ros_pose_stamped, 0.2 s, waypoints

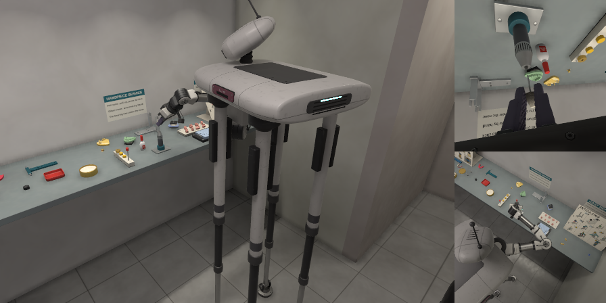R 640 218 1016, 56 39 -73, -56 83 1, 13. Base. Camera -812 691 1595, 76 -47 -45, -52 -85 1
pose: {position: {x: 0.6401, y: 0.2183, z: 1.0161}, orientation: {x: -0.270, y: 0.891, z: 0.111, w: 0.348}}
gripper: {position: 0.0125}
base: {forward: 0.0000, left: 0.0000, turn_left: 0.000}

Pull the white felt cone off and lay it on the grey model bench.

pose: {position: {x: 0.6401, y: 0.2183, z: 1.0231}, orientation: {x: -0.294, y: 0.883, z: 0.100, w: 0.351}}
gripper: {position: 0.0000}
base: {forward: 0.0000, left: -0.0002, turn_left: 0.000}
